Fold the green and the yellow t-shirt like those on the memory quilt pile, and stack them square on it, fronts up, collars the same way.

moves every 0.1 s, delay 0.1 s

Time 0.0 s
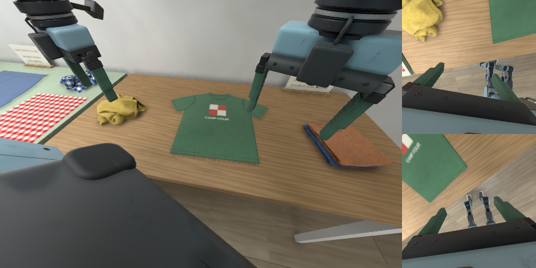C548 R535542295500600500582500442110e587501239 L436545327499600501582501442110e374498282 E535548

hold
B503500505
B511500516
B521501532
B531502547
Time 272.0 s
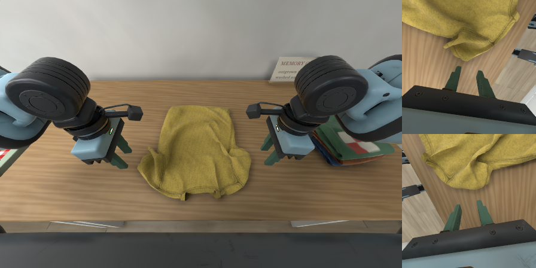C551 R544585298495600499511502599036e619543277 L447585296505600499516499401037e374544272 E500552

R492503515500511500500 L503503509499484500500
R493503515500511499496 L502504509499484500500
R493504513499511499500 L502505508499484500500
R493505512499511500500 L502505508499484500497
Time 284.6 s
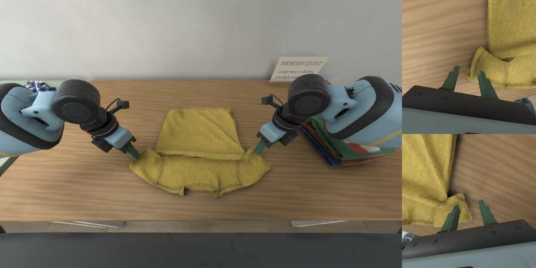C551 R551598311492600501585506552041e623549273 L441598308508600501588493454041e371550268 E500552

R499479510502505499500 L500478513502496502500
R499482512502505499500 L501482515502496502500
R497486515503505499500e494490507 L503485519503496501500
R496489518504505500500 L504488522504497500500
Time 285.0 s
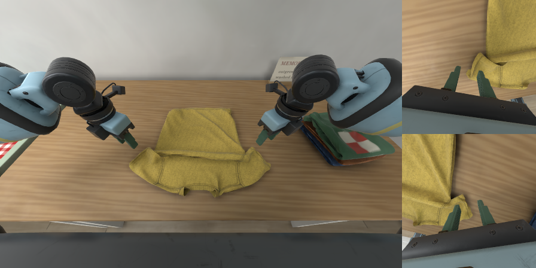C551 R551589316494600504589503545040e620545276 L441589314505600505591497459039e374547272 E500552

R495491521504505500497 L505490525504497499500
R494492525503505500500 L507492528504497499497e511494512
R494493528503504501500 L508494530504497500500
R494495528504504501500 L509496530503497500500
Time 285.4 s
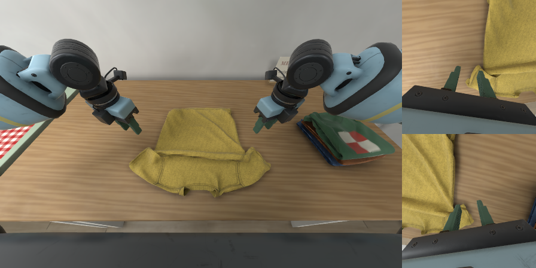C551 R549586324495599509592501539037e617544279 L443585323506599510593498463037e378545276 E500552

R495498521503503500500 L507497524503498500500
R496499514502502500500 L504498516
R498499507 L502499507501499500500
hold
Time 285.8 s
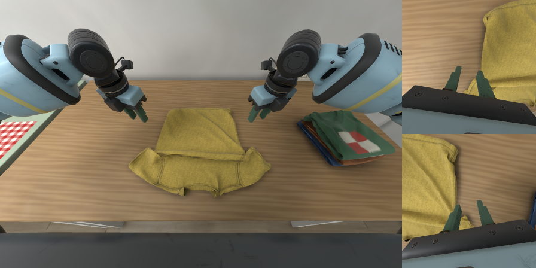C551 R547584333495599513594500535037e612543283 L446584334505599514594500465036e383544281 E500552

hold
hold
R498502503500501500500 L502502504500499500500
R496503507500502500500 L505503508501497499500
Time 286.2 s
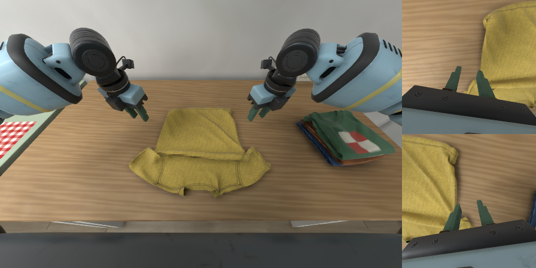C551 R546584335495599514594500534037e612543283 L447584335505599514594500467036e384545282 E500552

R492506514501505501500 L509505514501495499500
R489507519502507501497 L512507518501494499497
R487508522501508501500 L514508522501493499500
R487508524501508502500e482500511 L515508523502491498500
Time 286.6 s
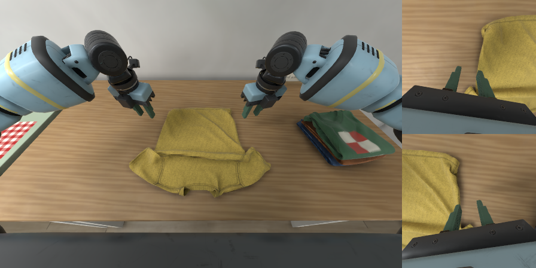C551 R542587342495599515597501525034e606545287 L452587342505599516597499475033e390546286 E500552

R487509524502508502500 L515509523502491498500
R487508523502509501500 L515509523502492498500
R486508523502509501500 L515508523501492498500e520499511
R487508523502508502500 L515508523501492499500e522499511
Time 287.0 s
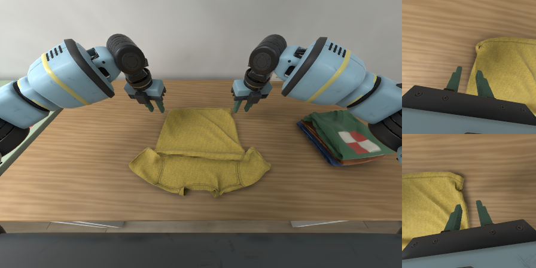C551 R537590351495598518599503514034e599545291 L457590351506598518599497486033e396548290 E500552

R488508522502508502500 L515507523502492499500
R488508521501508501500 L514507520502492498500
R490506516501506501500 L510505515502494499500
R494503510 L506504510501497499500
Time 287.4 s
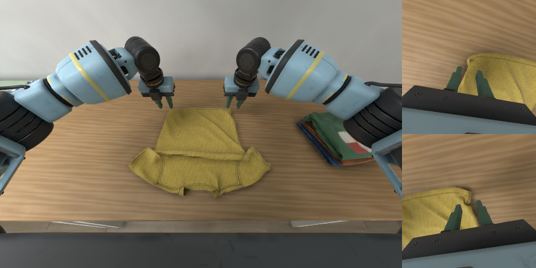C551 R531594361495598520600505501034e588547295 L464594361505598521600495499033e407548294 E500552

R498501504501501500500
R500500501 L501500501
hold
hold
R500502503500500500497 L500502502500499500497
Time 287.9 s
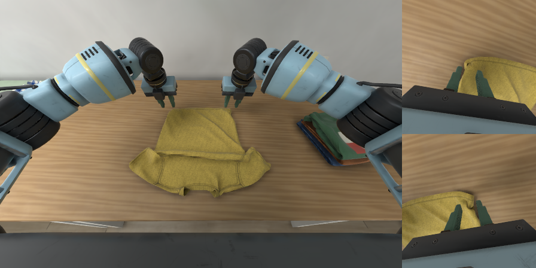C551 R530595362495598521600505501034e587547296 L464594362506598521600494500033e408549295 E500552

R501505506500500500494 L500505504500499500494
R502510508 L500511506
R502514510500501501500 L501515506
R501517507 L501517504500500501500
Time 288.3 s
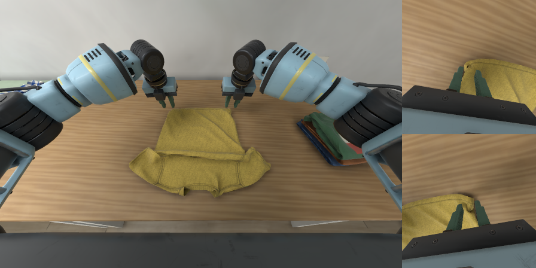C551 R531598365495598521600505500028e585549296 L464598364505598521600494501027e410550295 E500552

R501517503 L501517502
R500513501 L500513501500500500500
R500509500501500500497 L499509500
R500505500500500500497
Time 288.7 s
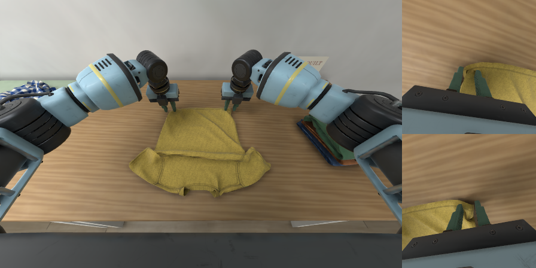C551 R531604366494598521600506500028e584552296 L465604365505598521600495500027e411553295 E500552

R500501500500500500500
hold
L500500500
hold
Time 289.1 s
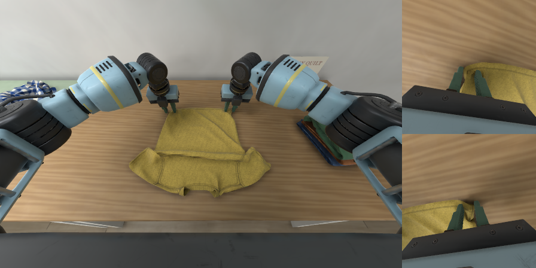C551 R531605366494598521600506500025e584552296 L464605365505598521600495500027e411554295 E500552

hold
R500501500 L500501500
R500503501500499499500 L501502500
R500504501 L501503500
R500504501 L501503500
R500503501 L500503500
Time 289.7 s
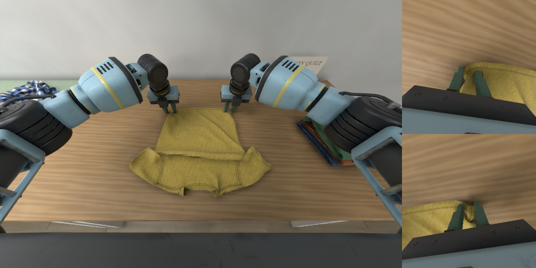C551 R531606367495598521600505501025e584553296 L465606365505598521600495500027e411554295 E500552

R500503500 L500503501
R500503500 L500503501500500500497
L500503501
R500504501 L500502501500500500490
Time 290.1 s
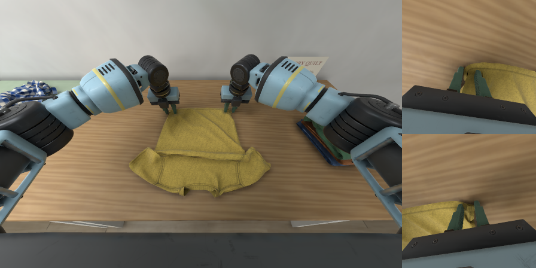C551 R531606367495598521600505501025e584553296 L465607365505598521600495500024e412555295 E500552

hold
R500503500500500500496 L500503501499500500506
R499503500
R498504500499500500492 L502503500500500501497
